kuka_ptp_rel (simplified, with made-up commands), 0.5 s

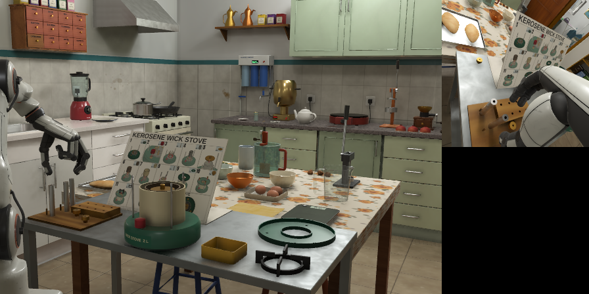R joints -21 21 81 -66 94 68, 670 92 158, 1 0 -100, 40 -92 0, 67, tips 21 20 177, 34 108 178, 9 110 178, -14 57 94, -31 55 85. Torso joints 359. Base. Camera -844 -562 483, 99 8 -15, 8 -100 1

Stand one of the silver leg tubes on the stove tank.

PTP_REL {A1 0.06, A2 0.60, A3 1.82, A4 0.70, A5 -2.52, A6 2.52}
GRIP(32.2)
SET_thumb({thumb_x 0.0, thumb_y 15.6, thumb_z 0.1})
SET_index({index_x 0.1, index_y -12.9, index_z 0.2})
SET_middle({middle_x 0.0, middle_y -12.8, middle_z 0.1})
